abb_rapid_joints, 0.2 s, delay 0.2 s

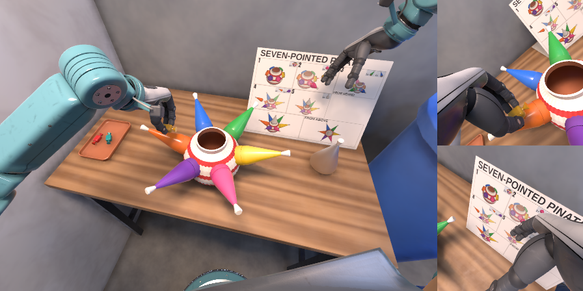R joints 111 66 -102 73 -70 76 -149, 517 -416 272, -32 50 -80, 86 -20 -47, 96, tips 15 -12 123, 21 106 124, 4 107 125. L joints 66 25 -55 110 45 -89 43, 500 47 216, -3 -5 -100, -91 42 1, 15, tips 15 -29 124, 21 -60 125, 4 -60 125. Torso joints 323. Base. Camera 136 -15 571, 60 -12 -79, -20 -98 0
T_ROB_R: MoveAbsJ [111.3,66.4,-102.0,72.8,-69.9,76.3,-148.9], vmax, fine, tool0;
T_ROB_R: g_MoveTo 96.0;
T_ROB_R: Set_thumb [15.2,-12.0,123.0];
T_ROB_R: Set_index [21.0,105.8,123.9];
T_ROB_R: Set_middle [3.7,106.5,125.0];
T_ROB_L: MoveAbsJ [65.9,24.5,-54.9,110.4,44.7,-89.2,42.5], vmax, fine, tool0;
T_ROB_L: g_MoveTo 15.4;
T_ROB_L: Set_thumb [14.8,-29.2,124.1];
T_ROB_L: Set_index [21.1,-59.5,125.2];
T_ROB_L: Set_middle [3.9,-59.7,125.2];
Set_torso [323.0];
Set_base [0.0,0.0,0.0];

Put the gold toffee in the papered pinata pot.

T_ROB_R: MoveAbsJ [111.3,66.4,-101.9,72.9,-69.9,76.3,-148.9], vmax, fine, tool0;
T_ROB_R: Set_thumb [15.1,-11.7,123.4];
T_ROB_R: Set_index [21.4,105.3,124.0];
T_ROB_R: Set_middle [3.8,106.8,125.0];
T_ROB_L: MoveAbsJ [68.7,10.0,-63.2,104.8,36.1,-93.2,50.8], vmax, fine, tool0;
T_ROB_L: g_MoveTo 0.7;
T_ROB_L: Set_thumb [14.9,-43.3,120.1];
T_ROB_L: Set_index [20.3,-50.1,122.1];
T_ROB_L: Set_middle [4.7,-53.7,122.3];
